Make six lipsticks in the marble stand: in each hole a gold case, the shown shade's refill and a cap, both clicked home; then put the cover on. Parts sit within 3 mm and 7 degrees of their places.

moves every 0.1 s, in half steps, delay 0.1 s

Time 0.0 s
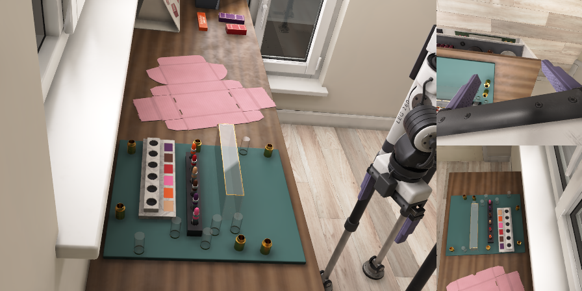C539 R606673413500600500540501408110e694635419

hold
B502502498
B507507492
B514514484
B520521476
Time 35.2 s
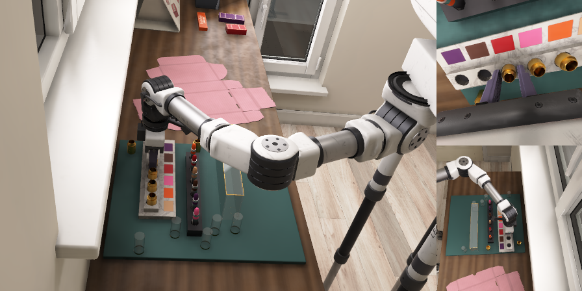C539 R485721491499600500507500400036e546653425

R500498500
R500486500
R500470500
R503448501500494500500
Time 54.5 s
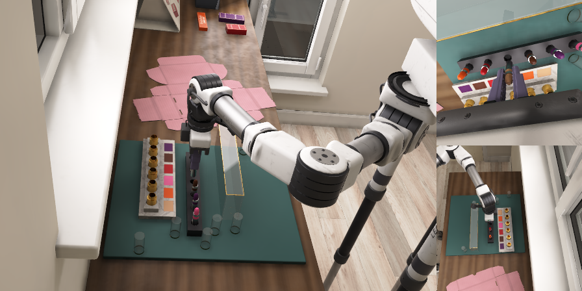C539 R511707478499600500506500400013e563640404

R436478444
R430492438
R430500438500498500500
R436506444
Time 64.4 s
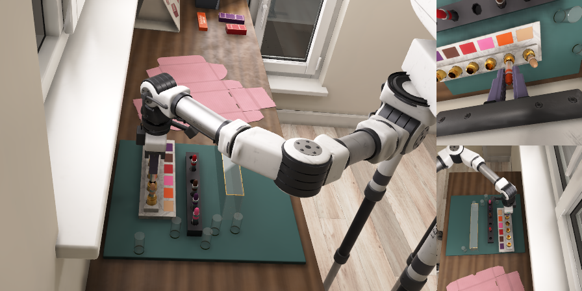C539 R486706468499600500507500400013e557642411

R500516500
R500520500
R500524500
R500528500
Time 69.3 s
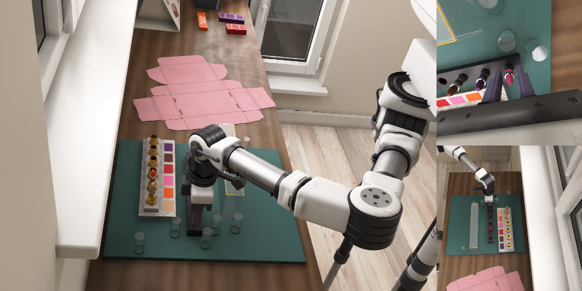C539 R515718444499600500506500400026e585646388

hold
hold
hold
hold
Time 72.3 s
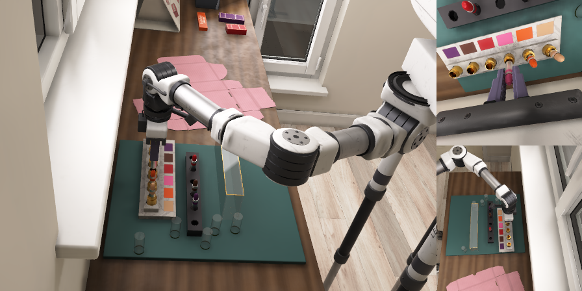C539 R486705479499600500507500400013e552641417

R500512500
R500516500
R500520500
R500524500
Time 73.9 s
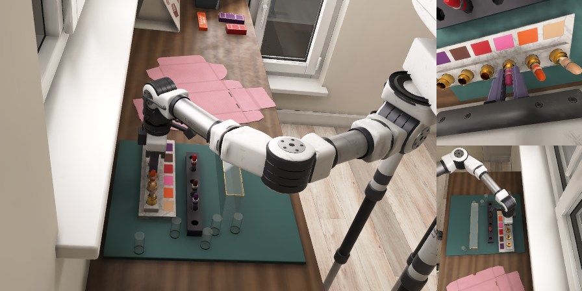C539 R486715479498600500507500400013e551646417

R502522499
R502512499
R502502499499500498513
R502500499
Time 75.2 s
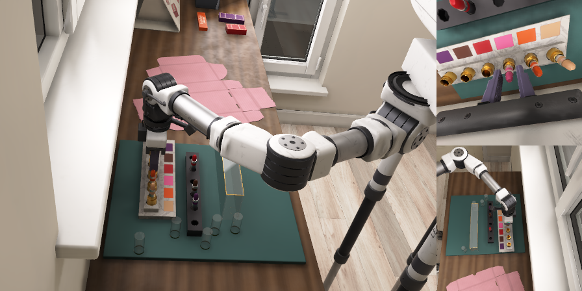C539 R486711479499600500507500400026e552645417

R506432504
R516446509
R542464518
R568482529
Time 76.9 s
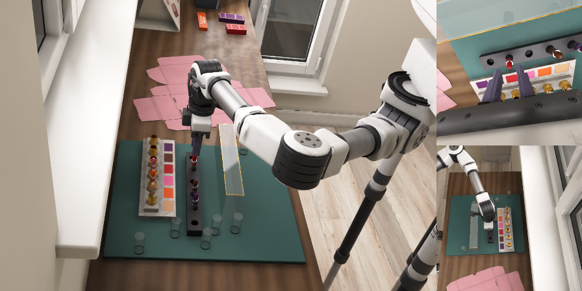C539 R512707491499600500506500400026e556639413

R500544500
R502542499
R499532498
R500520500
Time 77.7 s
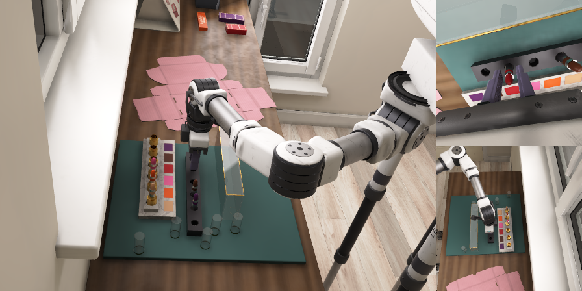C539 R512718491499600500506500400026e555645413

hold
hold
hold
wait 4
R500488500
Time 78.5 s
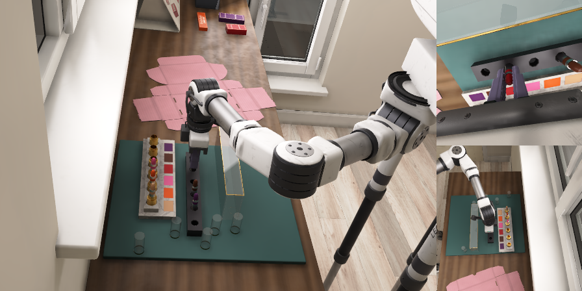C539 R512718491499600500506500400013e555645413

R500474500
R498452501e505484496
R492438501
R471440499
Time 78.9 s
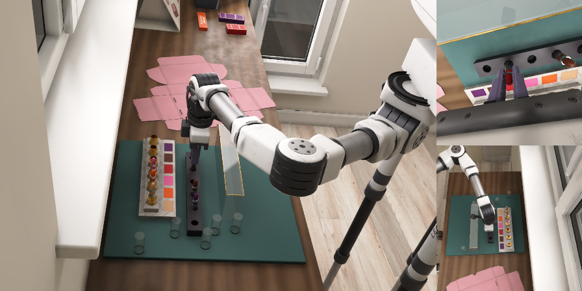C539 R512713491499600500506500400013e555642413

R446450500
R422468499
R407484499500498500500
R411498499
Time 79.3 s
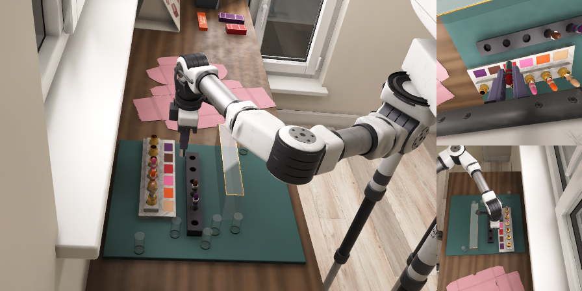C539 R501702491499600500506500400013e553638417

R425508500
R452516500
R478520498
R493514499
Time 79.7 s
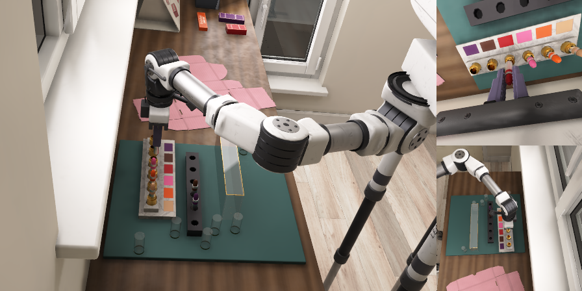C539 R486703491500600500507500400013e547641425

hold
hold
hold
R501504502
R501508502
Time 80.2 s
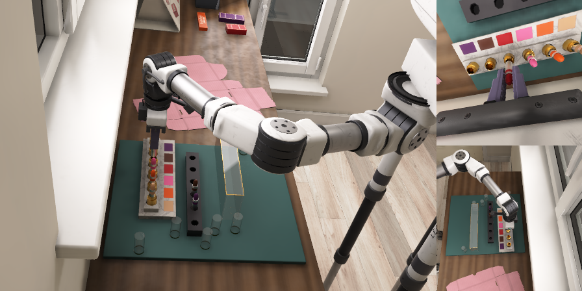C539 R485705491499600500507500400013e547641425

R500512500
R500512500
R500516500
R500520500
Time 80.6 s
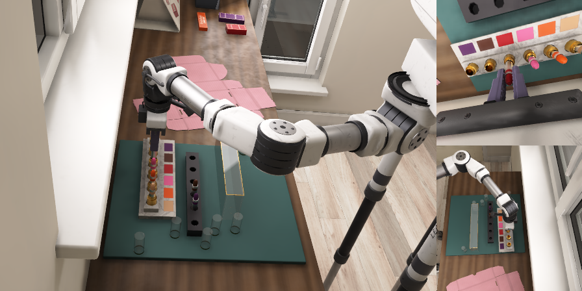C539 R485707491499600500507500400013e547642425

R500526500
R500526500
R500522500
R500518500
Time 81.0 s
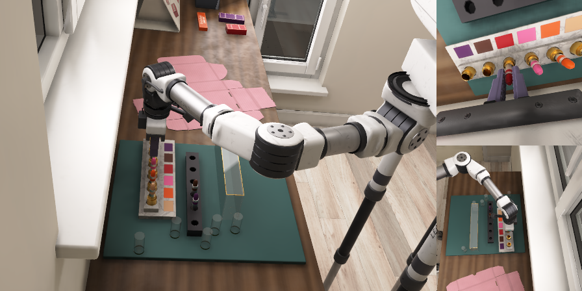C539 R485712491499600500507500400013e547645425

R500516500
R500516500
R500524500
R499530498
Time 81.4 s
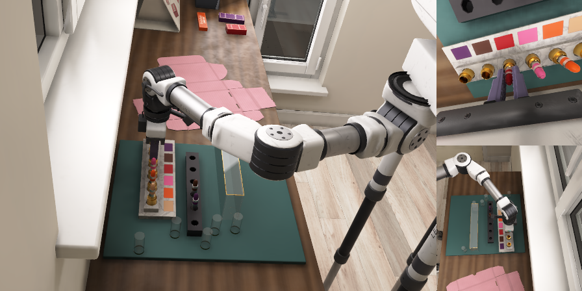C539 R485714491499600500507500400013e546646426

hold
hold
R502524499
hold
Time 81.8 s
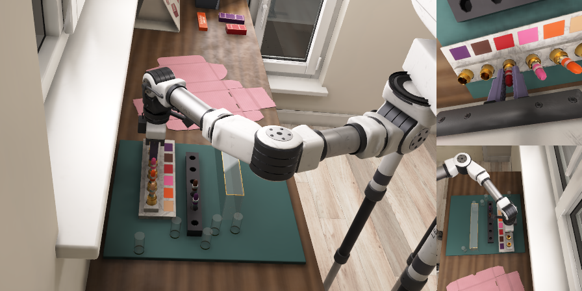C539 R485715491499600500507500400013e546647425

R502522499
R502512499
R502504499499500498513
R502502499
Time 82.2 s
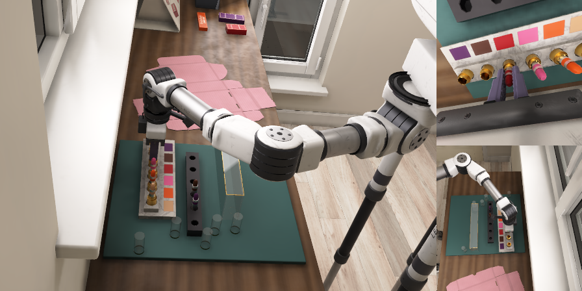C539 R485715491498600500507500400013e547647425

hold
hold
hold
hold
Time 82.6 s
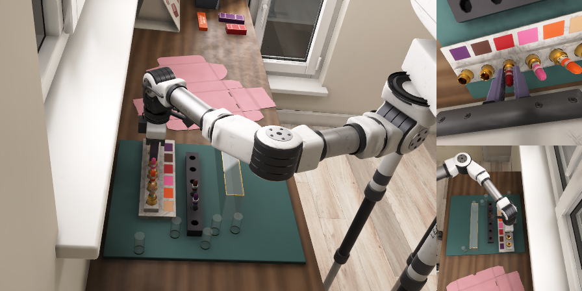C539 R485715491499600500507500400023e547646425

R498496501
R498486501
R500470500
R502446499
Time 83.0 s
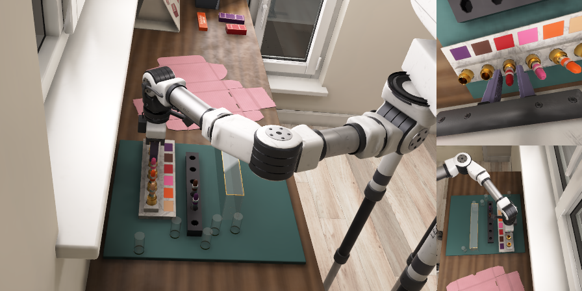C539 R485714491499600500507500400026e546646425

R506428498
R516432487
R533450474
R553474455
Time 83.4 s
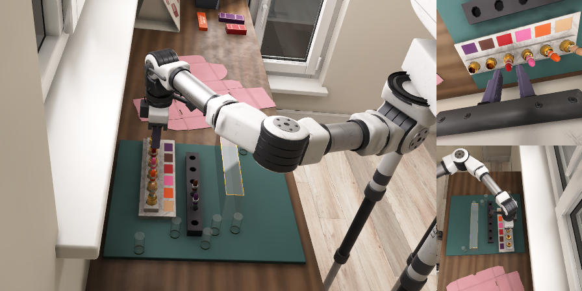C539 R486701490499600500507500400026e548639424

R571494441
R581506433
R583512432499502498500
R573522440
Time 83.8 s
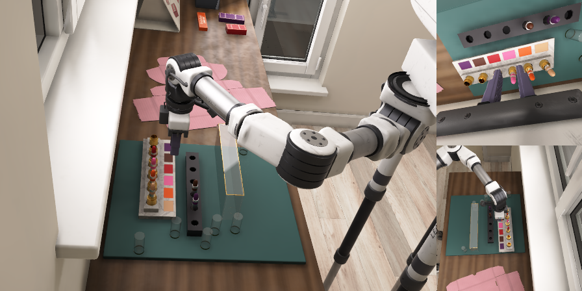C539 R500698478498600500507500400026e559636409

R560530450
R536532471
R514528488
R503518497
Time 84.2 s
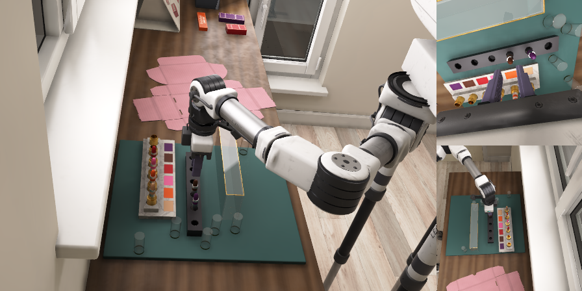C539 R513703468499600500506500400026e570638398

hold
hold
hold
R500514500
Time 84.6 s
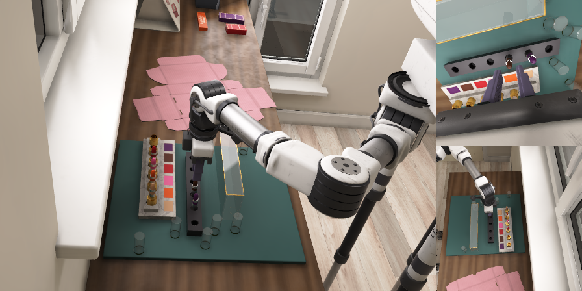C539 R514705467499600500506500400026e570639398

R500530500
R502542499
R500544500
R500540500
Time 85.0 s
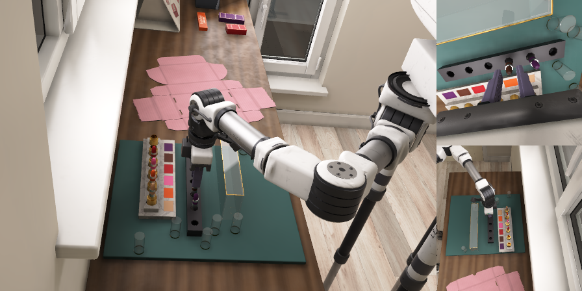C539 R514712467500600500506500400026e570641398

R500532500
R500520500
R500510500
hold
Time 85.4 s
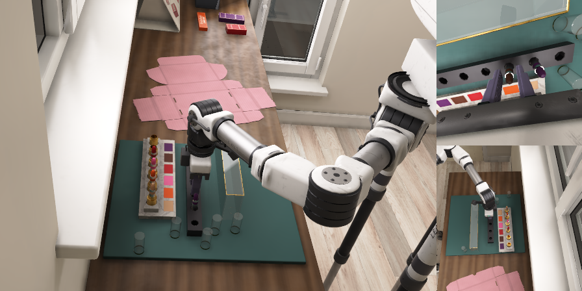C539 R514718467499600500506500400026e569645398

hold
R500500500500500500474
hold
hold
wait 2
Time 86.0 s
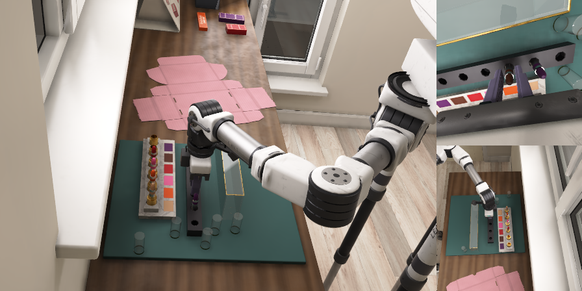C539 R514718467499600500506500400015e569645398

hold
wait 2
R500490500
R500476500
R498456501
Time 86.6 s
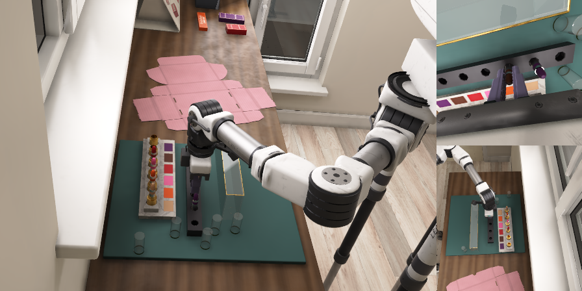C539 R514718467499600500506500400013e569645398

R495444504
R486446519
R471456535
R456468552
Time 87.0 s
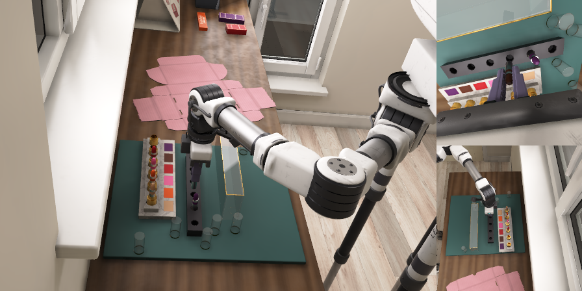C539 R512707469499600500506500400013e569640399

R446478565
R439486574
R437492575501498502500
R437496575
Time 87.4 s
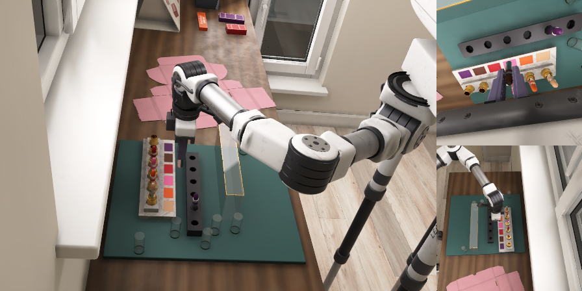C539 R501702482500600499506499400013e557638412

R437500575
R443506568
R453510555
R470514533
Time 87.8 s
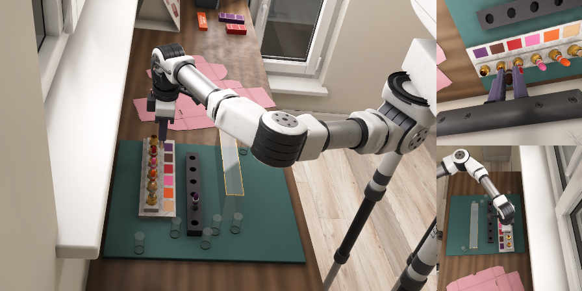C539 R488702498500600499507499400013e546639429

R486518514
hold
R500504500
hold
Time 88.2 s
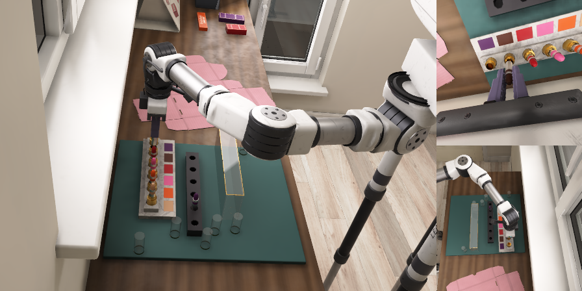C539 R484705502499600500507500400013e543641434

hold
R499504498
R499510498
R500512500
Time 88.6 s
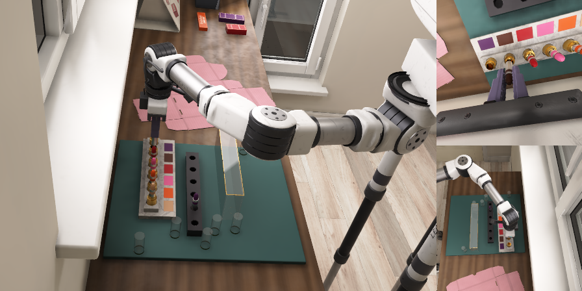C539 R484705502499600500507500400013e543641434

R500512500
R500516500
R500520500
R500524500
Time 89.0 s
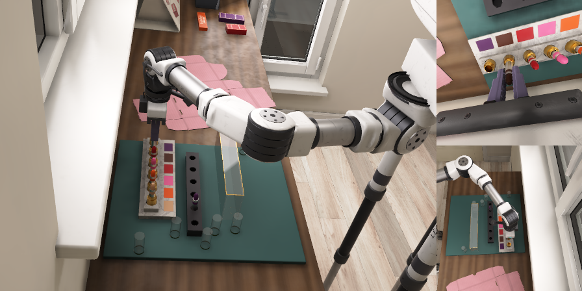C539 R484708502499600500507500400013e543643434

R500526500
R500524500
R500518500
R500514500
